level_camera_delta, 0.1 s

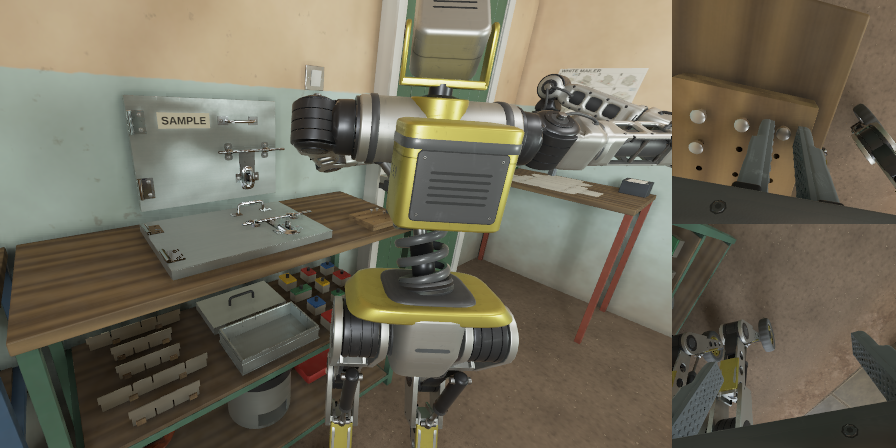R 546 160 904, 0 100 0, 100 0 2, 110. L 221 372 1107, 0 100 0, 64 0 -77, 18. Base. Camera 415, 2 36 93, 100 -6 0

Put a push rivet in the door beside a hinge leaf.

L500501500500500500482 B500500500
